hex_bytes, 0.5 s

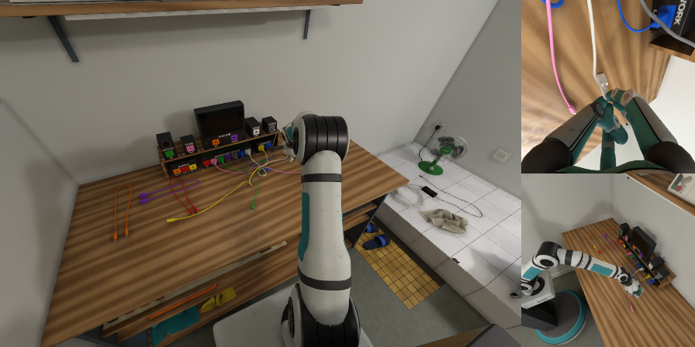R 166 645 846, 16 82 54, 72 -47 51, 24, tips 0 28 100, 8 -2 146, 9 13 147, -9 13 147, -9 -2 146. Base. Camera 735, 0 68 73, 100 0 0

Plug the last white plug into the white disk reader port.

83277786D80374F880D9D800800800800800800800800800800800800800800800800800800
